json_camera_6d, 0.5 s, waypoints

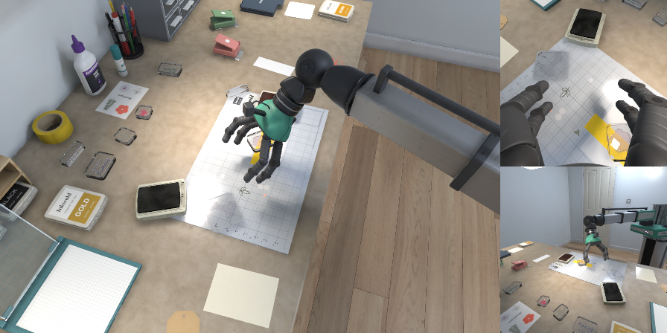R -15 -20 800, -56 67 49, -42 -74 53, 101, tips 18 -58 146, 18 59 146, -18 59 147, -18 -59 147. Camera 714, 0 -58 -82
{"arm": {"position": [-0.015, -0.020, 0.800], "rotation": [-0.715, -0.085, -0.694, -0.422, -0.738, 0.526], "gripper": 0.101, "thumb": [0.018, -0.058, 0.146], "index": [0.018, 0.059, 0.146], "middle": [-0.018, 0.059, 0.147], "ring": [-0.018, -0.059, 0.147]}}

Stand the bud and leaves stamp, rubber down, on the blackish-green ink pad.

{"arm": {"position": [-0.064, 0.044, 0.706], "rotation": [-0.577, -0.258, -0.775, -0.386, -0.750, 0.537], "gripper": 0.101, "thumb": [0.018, -0.059, 0.146], "index": [0.018, 0.059, 0.146], "middle": [-0.018, 0.060, 0.147], "ring": [-0.018, -0.059, 0.146]}}
